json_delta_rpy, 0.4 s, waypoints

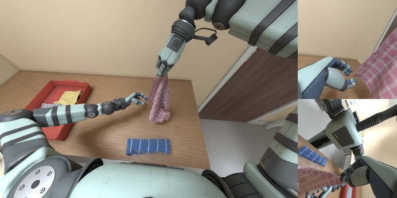R 398 -16 403, 8 28 -96, -93 37 3, 0, tips 8 31 105, 16 37 104, 4 42 105, -8 36 47. L 443 58 156, -4 -94 -34, -100 4 0, 17, tips 13 -24 105, 20 -54 105, 5 -54 105, -8 -34 55. Base. Head 5 55. Camera 126 7 637, 57 5 -82, 9 -100 0

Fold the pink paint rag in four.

{"right": {"position": {"x": 0.0, "y": 0.0, "z": 0.2}, "thumb": {"thumb_x": 7.2, "thumb_y": 23.0, "thumb_z": -9.4}, "index": {"index_x": 0.0, "index_y": -8.0, "index_z": -3.5}, "middle": {"middle_x": 0.6, "middle_y": -10.9, "middle_z": -6.0}, "ring": {"ring_x": 0.0, "ring_y": 0.0, "ring_z": -0.1}}, "left": {"position": {"x": -0.4, "y": -6.2, "z": -1.0}, "rotation": {"roll": 0.0, "pitch": 0.0, "yaw": -0.1}, "thumb": {"thumb_x": 0.0, "thumb_y": 0.5, "thumb_z": -0.7}, "index": {"index_x": 0.7, "index_y": 0.3, "index_z": 0.6}, "middle": {"middle_x": 0.0, "middle_y": 0.2, "middle_z": 0.2}, "ring": {"ring_x": 0.5, "ring_y": 0.0, "ring_z": 0.1}}}
